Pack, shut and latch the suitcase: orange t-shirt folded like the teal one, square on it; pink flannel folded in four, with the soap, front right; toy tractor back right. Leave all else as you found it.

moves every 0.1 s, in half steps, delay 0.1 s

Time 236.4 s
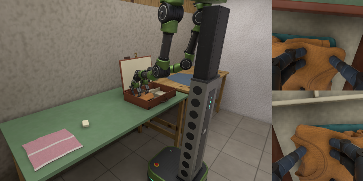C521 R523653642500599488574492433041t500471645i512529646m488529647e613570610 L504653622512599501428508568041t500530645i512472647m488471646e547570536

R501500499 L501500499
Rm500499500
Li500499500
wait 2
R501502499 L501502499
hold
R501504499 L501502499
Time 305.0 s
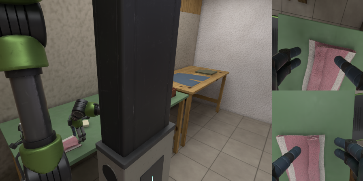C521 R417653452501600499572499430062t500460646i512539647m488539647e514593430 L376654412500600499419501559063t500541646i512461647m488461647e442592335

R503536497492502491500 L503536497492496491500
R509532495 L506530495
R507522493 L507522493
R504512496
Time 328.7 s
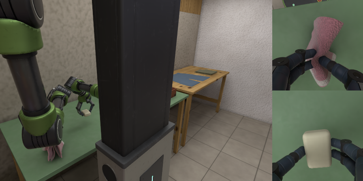C521 R415638506500600500424499434041t500472644i512530646m488530646e476575449 L391635436500600500415500448003t500510642i512490645m488489645e428580361

R514466495500472500500 L499468496501522501500i500520490
R516468494500472500500 L499468496500522500500
R514468495500472500500 L500468497500524500500
R517468495500472500500 L500470497500526500500
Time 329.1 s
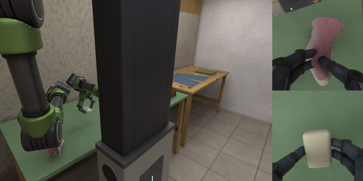C521 R418633505500600499437499423041t500472644i512530646m488530646e480577446 L391630435500600500408500460003t500510642i512490645m488489645e429580359

R516468497500472500500 L499472496500528500500
R519468497500470500500 L499472496500528500500
R519470497500470500500 L499472496500530500500
R520470495501472501500 L499472496500530500500
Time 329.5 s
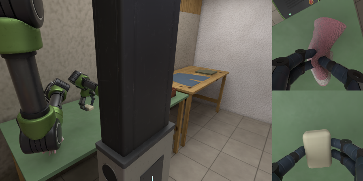C521 R420628505500600499452499413041t500472644i512530646m488530646e485578444 L390625435500600500403500476003t500509642i512490645m488490645e429581356

R520470495503472500500 L499472496501528501500
R520470495501472499500 L499474496501528501500
R519472497500474500500 L499476496501526501500
R517474498500478500500 L497478497500524500500
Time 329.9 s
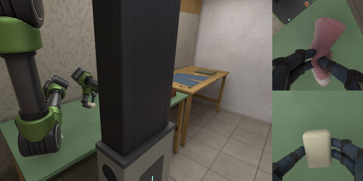C521 R424623504500600500467500406041t500472644i512530646m488530646e490579441 L390620434500600500400500493003t500509642i512490645m488490645e430581354

R514480498500484500500 L499484496500518500500
R509486498500488500500 L500490497500512500500
hold
hold
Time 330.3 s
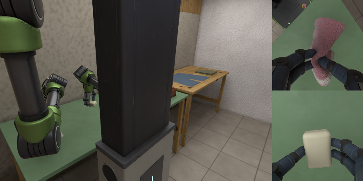C521 R425620504500600500475500403041t500472644i512530646m488530646e492580440 L390618434500600500400500501002t500509642i512489645m488490645e430581353

hold
hold
hold
hold
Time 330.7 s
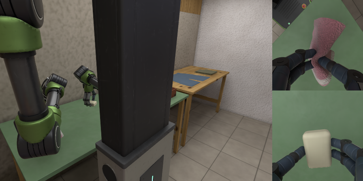C521 R425620504500600500475500403041t500472644i512530646m488530646e492580440 L390618434500600500400500501002t500509642i512489645m488490645e430581353

hold
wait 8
R503498500
R507498502 L500496497500502500500
R511498503 L502494496500504500500
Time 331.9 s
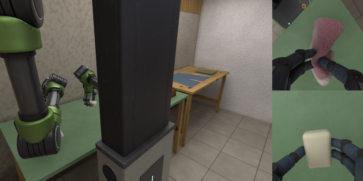C521 R425620504500600500475500403041t500472644i512530646m488530646e492580440 L390618434500600500400500501002t500509642i512489645m488490645e430581353

R521496508 L503492495500510500500
R532496515500502500500 L505490493500514500500
R541494519500504500500 L506488495500516500500
R548494524 L506484495500518500500
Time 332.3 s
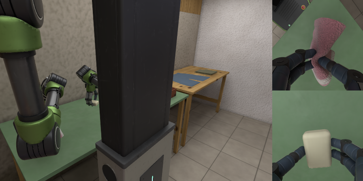C521 R430620507500600499474499403041t500472644i512530646m488530646e494580439 L390617433500600500400500508002t500509642i512489645m488490645e431581351

R551494527501504499500 L506484492500520500500
R551494527501504499500 L505484490500522500500
R551494527 L505484490501522499500
R550492525500504500500 L506484492501520499500
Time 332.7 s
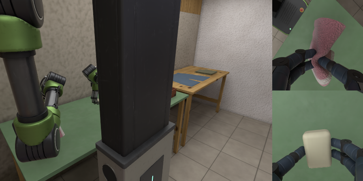C521 R439619512500600500472500404041t500472644i512530646m488530646e497580438 L391614432500600500402500520002t500509642i512489645m488490645e431581349

R552494526500504500500 L506484492501520501500
R552494526500506500500 L506486492501520501500
R552494526 L508486491500522500500
R551494527501504499500 L508484491500522500500
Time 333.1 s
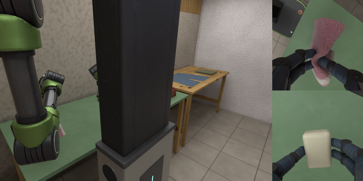C521 R448618517500600499469499405041t500472644i512530646m488530646e499581438 L392612431500600500405500532002t500509642i512489645m488490645e432581346

R551494527501504499500 L506484492500522500500
R551494527 L506484492500520500500
R552494526500504500500 L506484492500520500500
R551494524500504500500 L506484492500520500500
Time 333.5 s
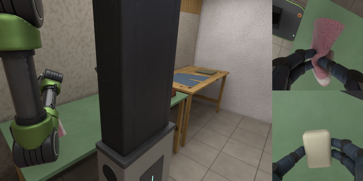C521 R456618522500600500467500406041t500472644i512530646m488530646e500581437 L393609430500600500410500544002t500509642i512489645m488490644e433581344

R547494522 L505486490500520500500
R540494521501504499500 L503488492500518500500
R532496515 L503490495500512500500
R522496510 L502492496500508500500
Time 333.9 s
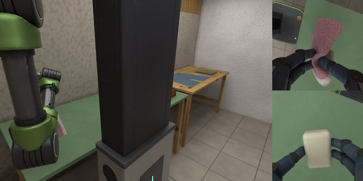C521 R464617526500600500465500406041t500472644i512530646m488530646e501581437 L393607429500600500415500553002t500509642i512489645m488490644e433581342

hold
hold
hold
hold
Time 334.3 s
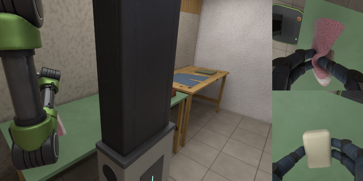C521 R465617526500600500465500406041t500472644i512530646m488530646e501581437 L393607429500600500416500554002t500509642i512489645m488490644e433581342

hold
hold
hold
R500498497
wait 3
B500496500
B500491500
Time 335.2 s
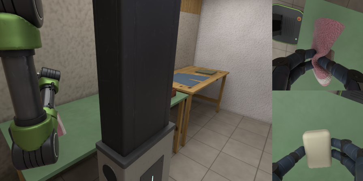C521 R465617526501600500465500406041t500472644i512530646m488530646e501581438 L393607429500600500416500554002t500509642i512489645m488490644e434581343

B501485500
L507498502 B501481500
B502476500
B502471499
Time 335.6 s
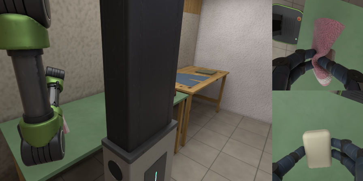C521 R470617533501600500465500406041t500472644i512530646m488530646e506581444 L399607435500600500416500554002t500509642i512489645m488490644e438581349

B502467499
B502463500
B502459500
B502454499
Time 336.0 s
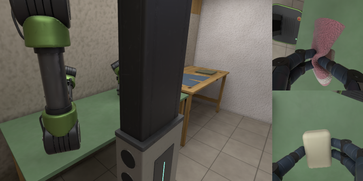C521 R480617545501600500465500406041t500472644i512530646m488530646e516581456 L408607447500600500416500554002t500509642i512489645m488490644e448581361

B503451499
B503448499
B503444499
B503441499
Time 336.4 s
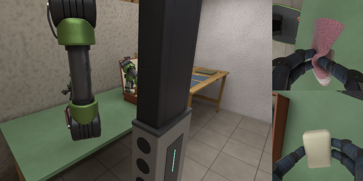C521 R494617562501600500464500407041t500472644i512530646m488530646e530581473 L423607465500600500416500554002t500509642i512489645m488490644e462581379

B504439500
B504437500
B504434499
B504432499
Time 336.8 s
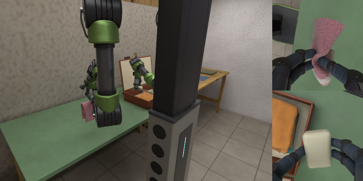C521 R511617584501600500464500407041t500472644i512530646m488530646e547581495 L440607487500600500416500554002t500509642i512489645m488490644e479581400

B504431499
B504431499
B504430499
B504429499
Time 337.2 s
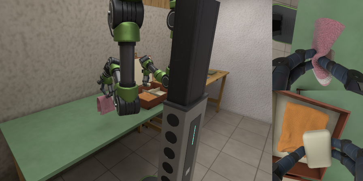C521 R531617607500600500464500407041t500472644i512530646m488530646e566581518 L459607510500600500416500555002t500509642i512490645m488490644e497581423

B504429499
B504430499
B504431499
B504432499
